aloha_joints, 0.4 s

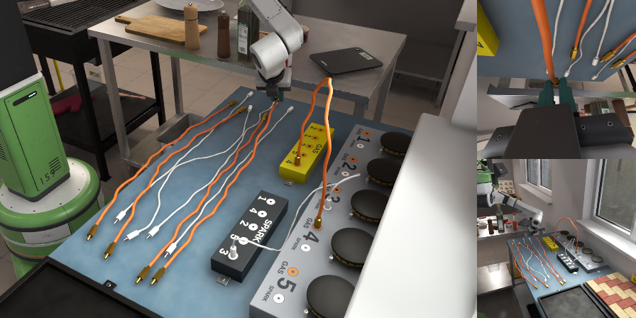R joints -67 80 116 88 -52 -86 39, 727 307 100, -8 56 -83, -96 -28 -10, 13. Torso joints 591. Base. Camera 1153 -726 721, -37 70 -61, 88 48 1
[-1.175, 1.396, 2.021, 1.538, -0.902, -1.495, 0.680, 0.14, 0.591, 0.000, 0.000, 0.000]

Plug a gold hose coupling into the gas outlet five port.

[-1.242, 1.398, 1.861, 1.539, -1.082, -1.407, 0.704, 0.00, 0.591, 0.000, 0.000, 0.000]
